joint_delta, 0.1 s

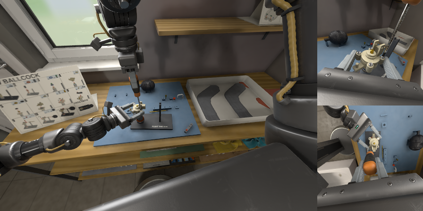R joints 141 0 -118 97 -56 48 -78, 464 -24 1152, 0 -1 -100, 100 -8 0, 28. L joints 60 39 -90 125 2 -26 -117, 488 -9 966, 46 -86 -22, -88 -47 0, 72. Torso joints 706. Base. Head -16 50. Camera 124 -21 1398, 62 -18 -76, -28 -96 0

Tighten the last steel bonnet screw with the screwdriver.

R472510540492441484746472 L500500500500500500501490 B500500500
